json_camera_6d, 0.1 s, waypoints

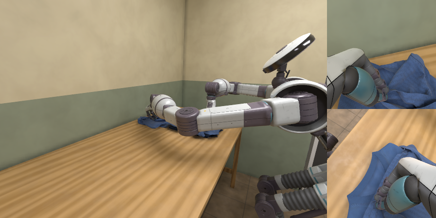R 372 90 1212, 29 74 61, -51 65 -56, 0, tips 20 49 154, 31 63 155, 5 63 155. L -78 71 1375, 26 76 59, 82 15 -55, 0, tips 21 -48 154, 30 -59 154, 6 -62 156. Base. Camera 454, 0 -97 -24
{"right": {"position": [0.372, 0.090, 1.212], "rotation": [0.814, 0.146, -0.562, -0.505, 0.655, -0.562], "gripper": 0.000, "thumb": [0.020, 0.049, 0.154], "index": [0.031, 0.063, 0.155], "middle": [0.005, 0.063, 0.155]}, "left": {"position": [-0.078, 0.071, 1.375], "rotation": [0.503, -0.629, 0.592, 0.825, 0.146, -0.546], "gripper": 0.000, "thumb": [0.021, -0.048, 0.154], "index": [0.030, -0.059, 0.154], "middle": [0.006, -0.062, 0.156]}, "base": [0.000, 0.000, 0.000]}

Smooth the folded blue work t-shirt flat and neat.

{"right": {"position": [0.367, 0.096, 1.206], "rotation": [0.814, 0.146, -0.562, -0.505, 0.654, -0.563], "gripper": 0.000, "thumb": [0.023, 0.073, 0.146], "index": [0.029, 0.049, 0.149], "middle": [0.006, 0.056, 0.151]}, "left": {"position": [-0.078, 0.077, 1.378], "rotation": [0.505, -0.621, 0.599, 0.825, 0.143, -0.547], "gripper": 0.000, "thumb": [0.024, -0.070, 0.146], "index": [0.029, -0.047, 0.149], "middle": [0.007, -0.054, 0.151]}, "base": [0.000, 0.000, 0.000]}
